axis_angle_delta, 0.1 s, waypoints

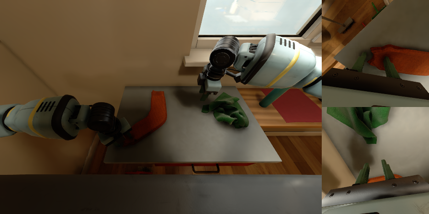R 538 -193 286, 13 -1 -99, -99 9 -13, 36. L 372 171 156, 4 -6 -100, 61 -79 7, 50. Base. Head 0 52. Camera 176 0 654, 62 0 -79, 0 -100 0

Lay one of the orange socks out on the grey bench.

right position: 0.0 0.0 0.0
left position: 0.0 0.0 -0.1; rotation: -0.10 0.99 0.06 0.1
base: 0.0 0.0 0.0
head: 1.0 0.7
